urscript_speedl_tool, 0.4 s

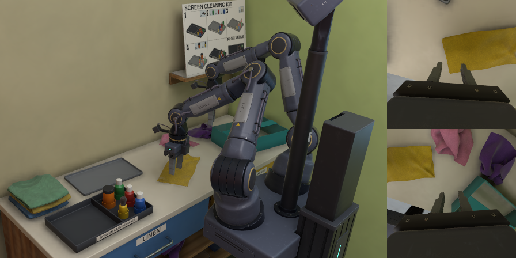R 124 702 1638, 0 100 0, 24 0 97, 34. L -13 792 1369, -1 100 2, 46 -1 89, 46. Base. Camera 854, 3 41 91, 100 -7 0

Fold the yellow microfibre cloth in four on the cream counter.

speedl(in_tool([0.000, 0.000, 0.000, 0.00, 0.00, 0.00]), a=5) # right
rq_move(176) # right
speedl(in_tool([0.011, -0.003, -0.003, 0.03, -0.05, -0.45]), a=5) # left
rq_move(149) # left
set_base([0.000, 0.000, 0.000])
